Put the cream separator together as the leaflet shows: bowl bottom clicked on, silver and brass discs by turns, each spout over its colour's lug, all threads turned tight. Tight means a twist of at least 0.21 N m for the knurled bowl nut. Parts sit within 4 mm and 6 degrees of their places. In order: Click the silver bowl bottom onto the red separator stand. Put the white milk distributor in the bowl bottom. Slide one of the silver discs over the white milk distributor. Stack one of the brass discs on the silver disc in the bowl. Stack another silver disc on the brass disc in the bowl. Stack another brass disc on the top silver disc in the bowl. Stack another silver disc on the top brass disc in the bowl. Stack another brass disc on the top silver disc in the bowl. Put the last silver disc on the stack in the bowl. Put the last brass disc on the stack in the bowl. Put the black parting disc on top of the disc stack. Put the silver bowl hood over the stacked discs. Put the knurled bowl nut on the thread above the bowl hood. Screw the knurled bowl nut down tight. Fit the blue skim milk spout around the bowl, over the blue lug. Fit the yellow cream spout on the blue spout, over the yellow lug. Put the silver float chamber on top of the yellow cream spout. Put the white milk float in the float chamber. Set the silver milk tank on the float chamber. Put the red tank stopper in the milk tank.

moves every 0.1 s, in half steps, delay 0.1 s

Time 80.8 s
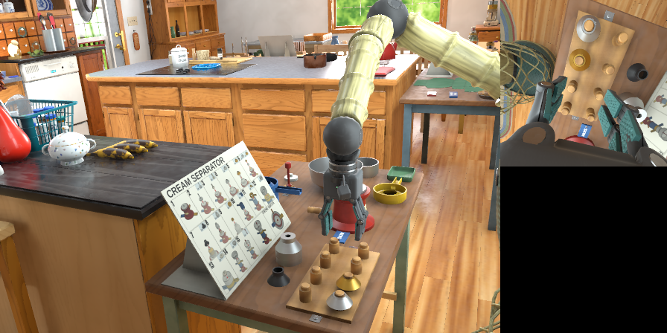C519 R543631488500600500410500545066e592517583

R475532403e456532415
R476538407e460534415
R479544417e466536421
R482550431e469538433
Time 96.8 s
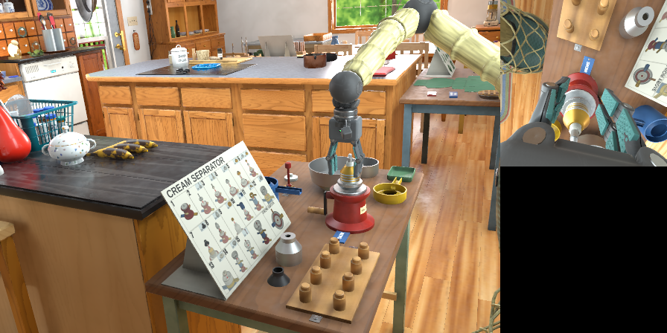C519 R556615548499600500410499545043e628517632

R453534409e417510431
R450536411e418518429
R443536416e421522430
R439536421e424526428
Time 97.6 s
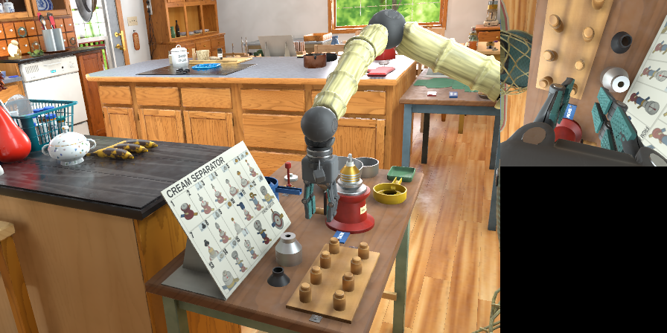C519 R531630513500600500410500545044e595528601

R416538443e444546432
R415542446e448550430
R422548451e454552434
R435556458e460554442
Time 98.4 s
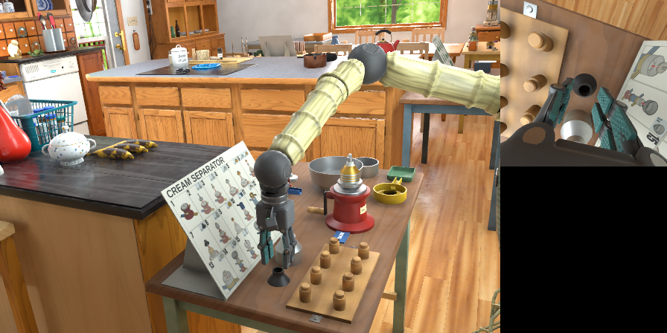C519 R505649496500600500410500545044e578547580

R498502501
hold
hold
R501508502
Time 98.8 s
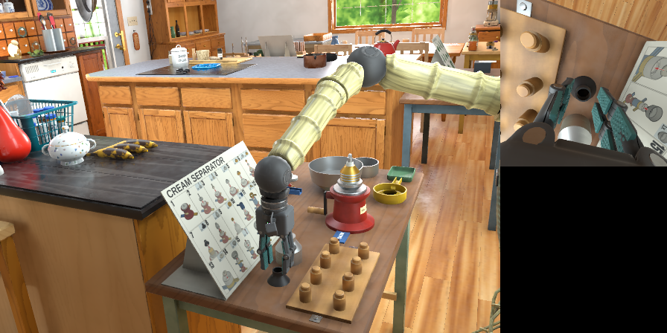C519 R504650496499600500410499545044e578547580

R501516502
R501522502
R500522500
R502516499
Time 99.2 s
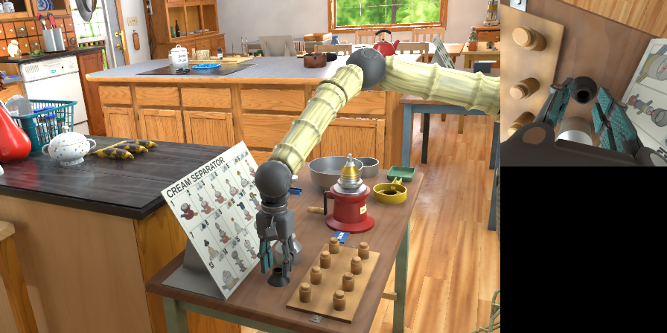C519 R504654496499600500410499545044e578549579

hold
hold
R500498500499500498473
hold
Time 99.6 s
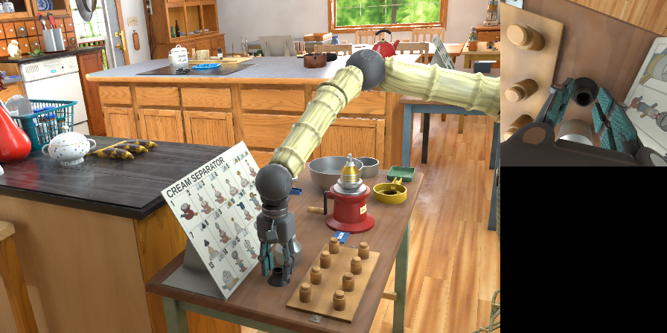C519 R505655496499600500410500545043e578549579

R500500500500500500500
hold
hold
hold
R506470504e508484512
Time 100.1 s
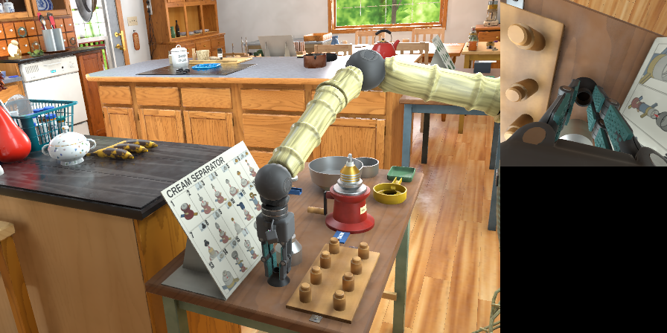C519 R505655496499600500410500545025e578549579

R517440512e518462522
R539422525e529446541
R559424538e541438556
R570428548e548438566
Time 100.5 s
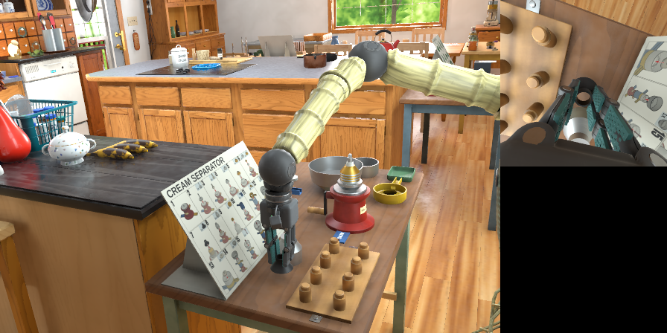C519 R510643500499600500411499545025e584538588

R578434551e554442569
R580440554e559444569
R579442557e560450568
R577442562e566452570
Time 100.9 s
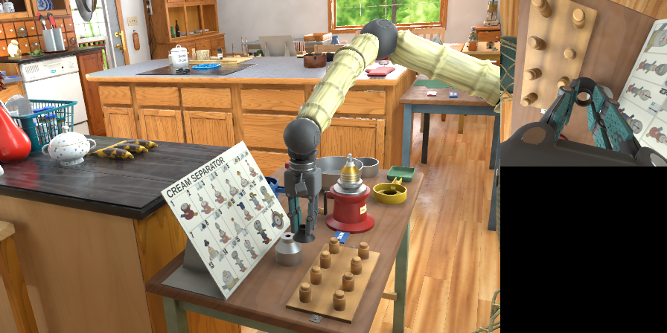C519 R527629511498600500410499544025e597526603

R577442565e570456570
R569442568e575462570
R565442573e576468569
R559442578e581472569
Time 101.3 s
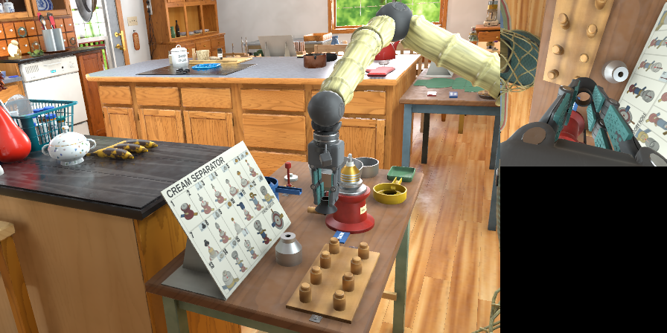C519 R542616525498600499410499545025e613517618

R554442583e585478568
R547444586e585484565
R541444589e587488564
R541446591e587492560
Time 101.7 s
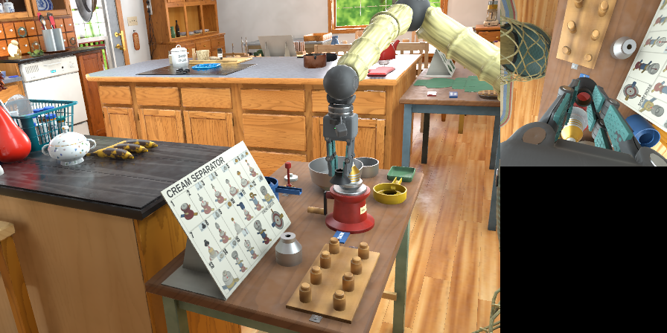C519 R553604543498600499410499544025e632513633

R539450592e588498557
R536460591e583506555
R531476585e572510547
R521502561e547514533
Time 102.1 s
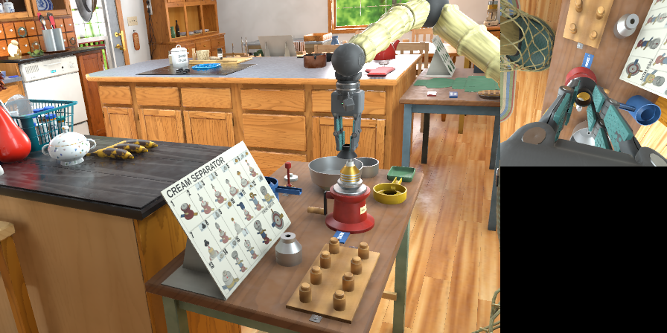C519 R562594562499600499410499545025e650514644

R512524534e520516519
R504522513e504510507
hold
hold
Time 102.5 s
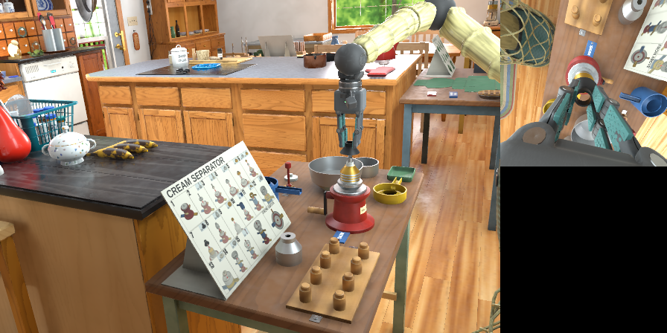C519 R564598569499600500410500545025e653516647

hold
R500518500
R500536500
R500548500
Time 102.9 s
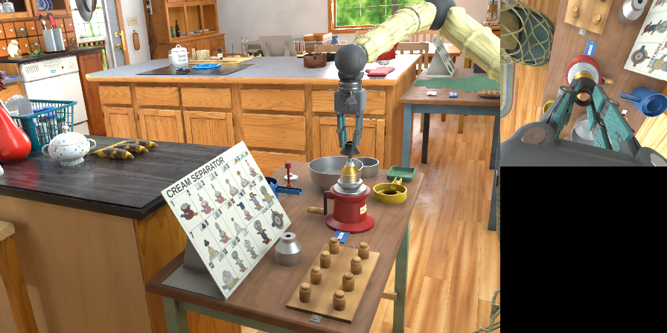C519 R564600569499600500410500545025e652517647

R498548501e486522507
R499538498
R500526500
R502518499
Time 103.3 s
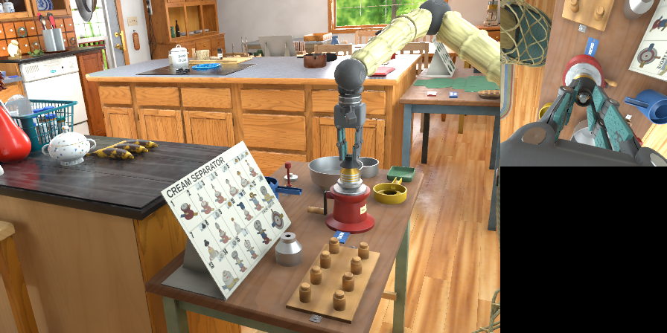C519 R564609569499600500410500545025e650521648

R502516499
R500510500
hold
hold
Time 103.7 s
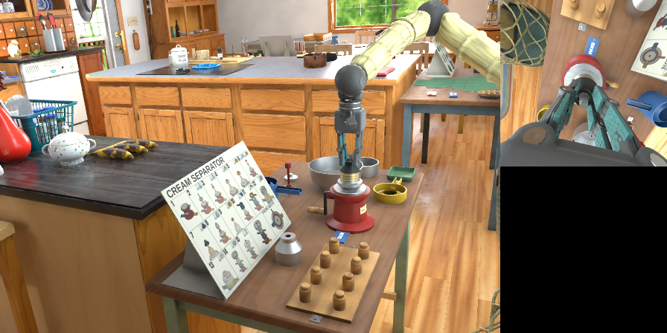C519 R564612569499600500410500545025e649521648

R499502498500500500517
hold
hold
hold
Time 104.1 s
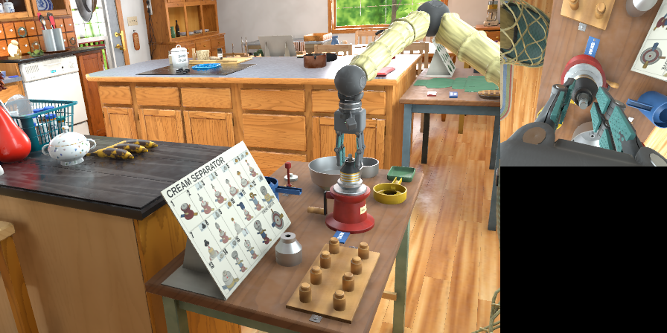C519 R564612569499600500410500545042e649521648

R499494498
R497472495
R494452483e499482489
R481464452e468482471
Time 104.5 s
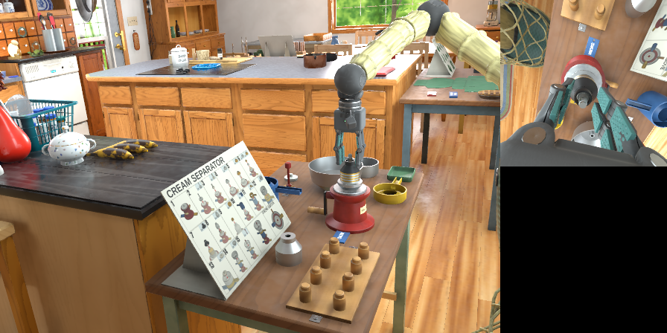C519 R564608568499600500410499545042e649519647

R466496421500500500514e431484451
R458524409e414490442
R458538409e411500441
R456544415e410510439
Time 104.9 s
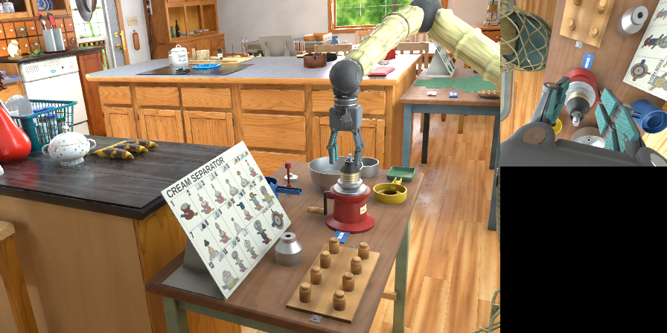C519 R557608552500600500410500545056e632517636

R450548420e412516439
R439548425e415520437
R433550432e418528438
R425548443e424534441
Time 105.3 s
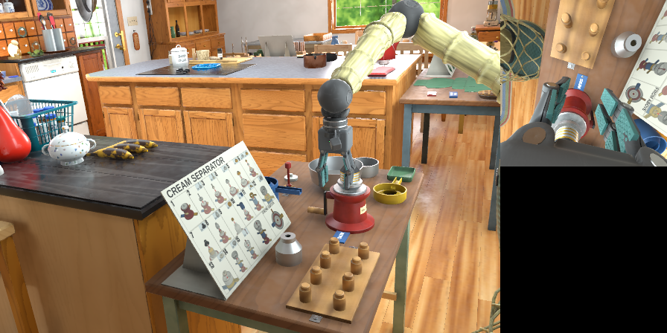C519 R545618535500600500410500545056e614521622

R418548451e427540442
R413548458e432544444
R413548463e438546446
R417546467e443546448
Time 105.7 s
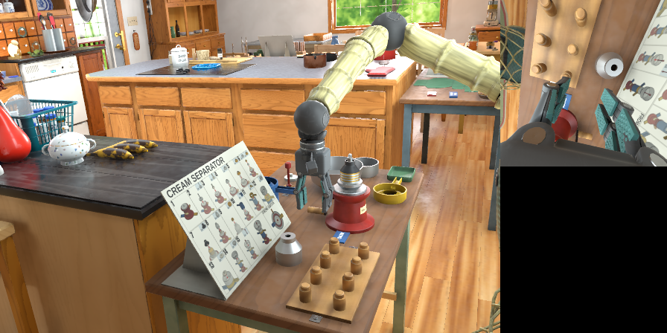C519 R527629525500600500410500544056e599530610

R427546474e450544453
R449542483e466534468
R471536490e478530482
R487522497e489516492
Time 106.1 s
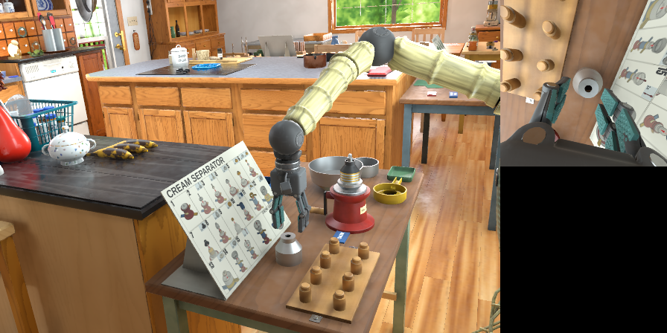C519 R514638520500600500410500545056e591538602

R496508500
hold
hold
R500506500
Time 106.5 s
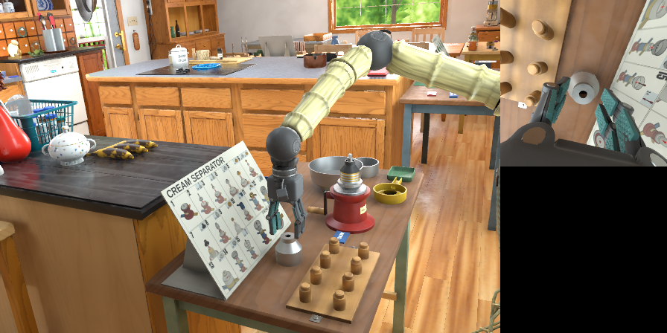C519 R513640520499600500410500545056e590539602

R502516499
R502522499
R500524500
R500516500
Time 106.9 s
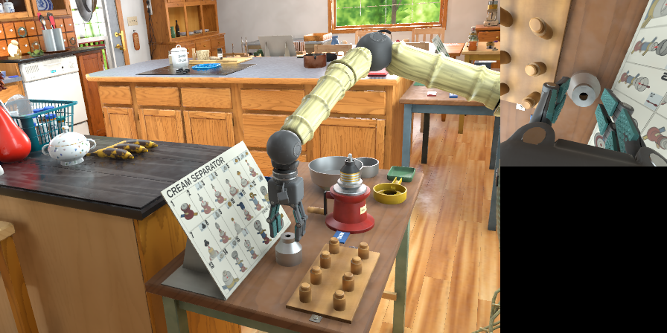C519 R513643520499600500410500545056e589540601

hold
hold
R501498502500500500472
hold
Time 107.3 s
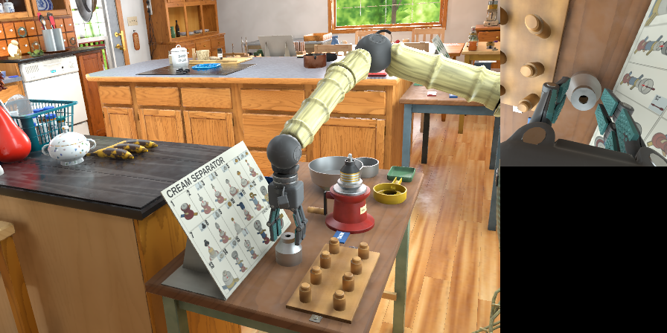C519 R513645520499600500410500545056e589541601

R500500500
hold
hold
hold
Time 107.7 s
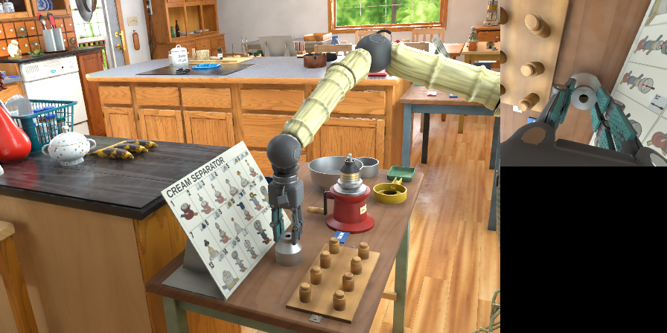C519 R513645520499600500410500545038e589541601

R503470501e507488505
R508436507e518470514
R521412521e533454526
R534406532e545448538
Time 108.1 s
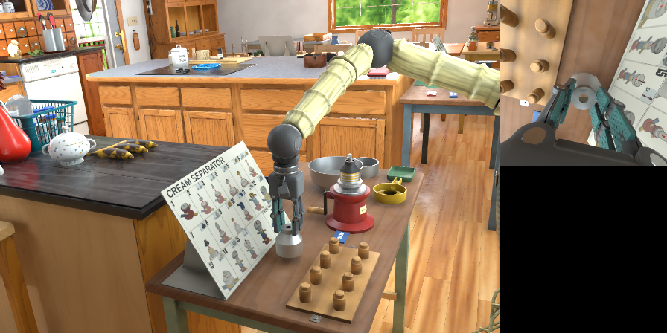C519 R515633522499600500410499545038e593535605

R546410544e556446546
R552412550e562446550
R554414551e566450552
R555414553e568454551
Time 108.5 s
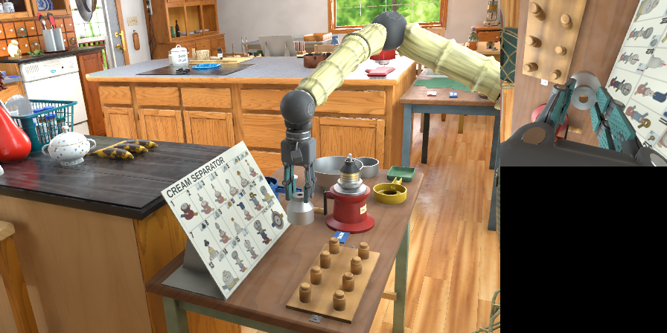C519 R526614532498600499410499544038e607523616

R555416553e569458549
R554414551e571462545
R555414553e573464544
R555416553e574468542
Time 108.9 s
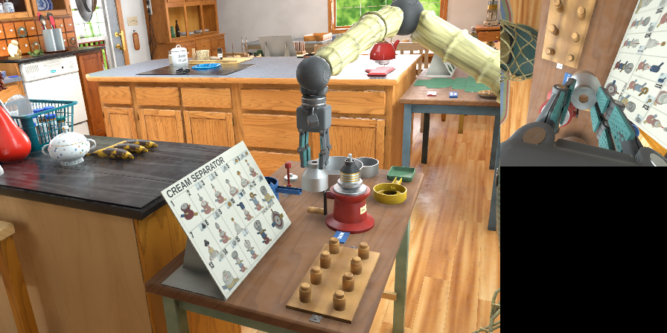C519 R538596543499600500410499544038e623515626

R554416551e575470539
R555416553e576472536
R555414553e575474534
R554416551e576478532
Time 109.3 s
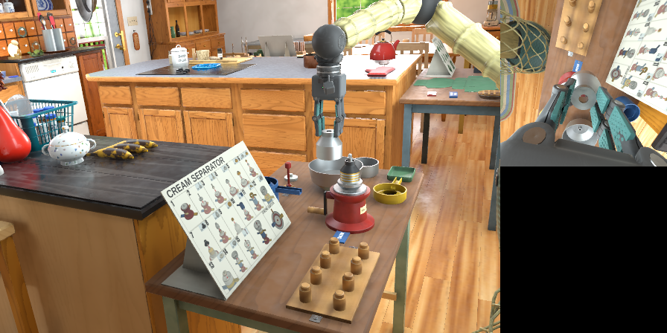C519 R549578555499600499410499545038e640509635

R554416551e575482530
R552426552e572488529
R547480546e556504533
R539544539e537524535
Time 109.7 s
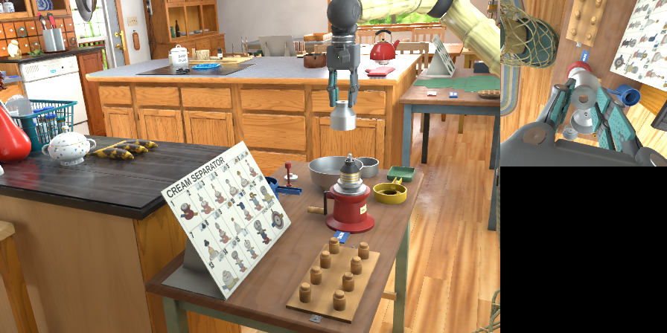C519 R561566565499600499410499545038e655507642

R523588524e512536530
R510604511e494540523
R503604501e481536516
R502596499e479534512
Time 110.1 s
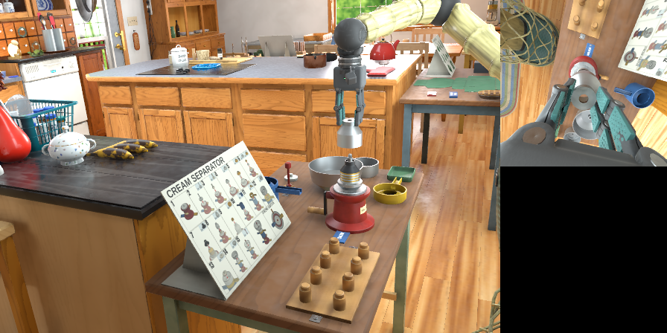C519 R564587569500600500411500545038e655515647

R500574500e485526510
R500552500e487520506
R501526497
hold
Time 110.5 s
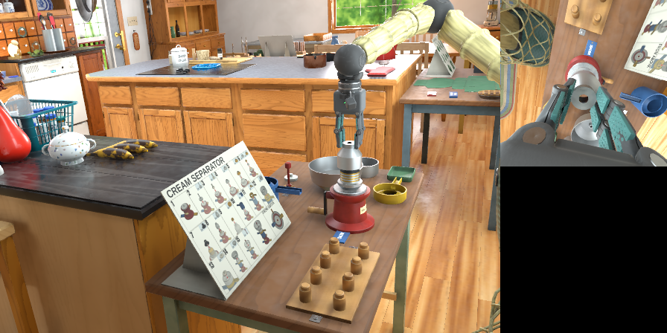C519 R564599569499600500411500545038e652519648

hold
hold
R500500500
R501504502
R501518502
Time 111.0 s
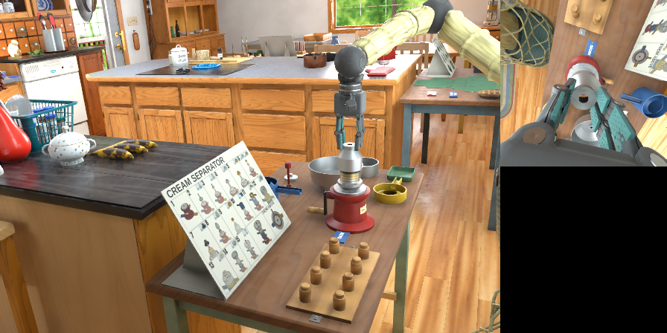C519 R564599569499600500410500545038e652519649

R500530500
R499530498
R499522498
R502516499e495512504
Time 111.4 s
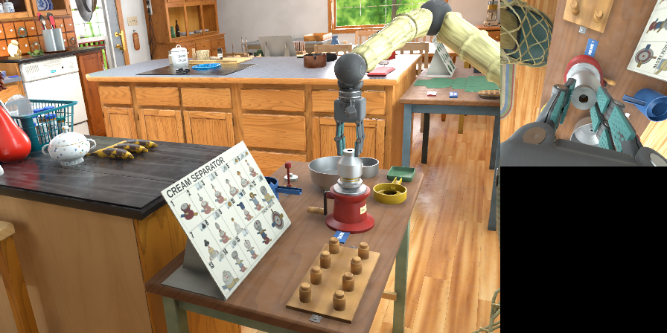C519 R564605569500600500410500545038e651521649

R502516499e495512504
R500518500e495510503
R499516498
hold
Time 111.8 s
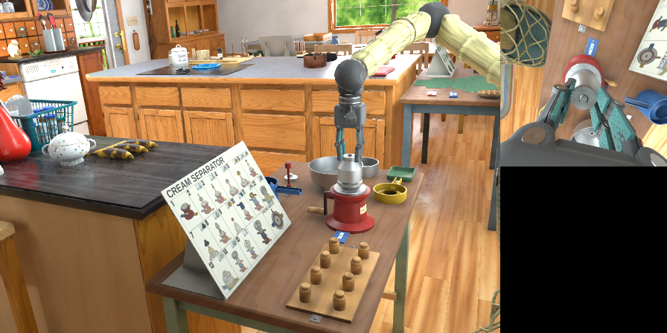C519 R564609569499600500411500545038e649523649

R500502500
hold
hold
R500500500500500500514
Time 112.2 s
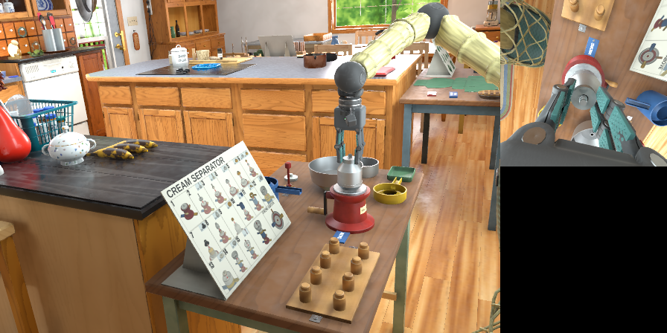C519 R564610569499600500411500545038e649523649

hold
hold
hold
R501484502
